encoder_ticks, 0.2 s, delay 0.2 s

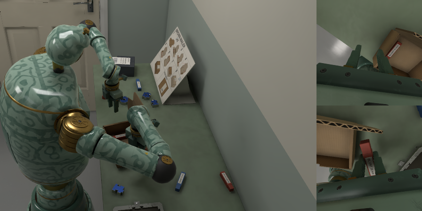R joints 81 42 -88 133 111 -115 106, 339 -152 115, 3 -4 -100, 38 -92 5, 21. L joints 103 47 -112 136 103 -89 131, 336 176 120, 5 0 -100, 25 -97 1, 39. Torso joints 335. Base. Camera -109 -1146 1245, 36 70 -62, 91 -41 8
2965,2530,1043,3559,3312,739,3250,21,3218,2588,774,3601,3222,1033,3537,39,335,0,0,2048

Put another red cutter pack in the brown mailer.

3011,2287,996,3443,3314,773,3580,15,3236,2808,756,3555,3245,1030,3435,43,336,0,0,2048
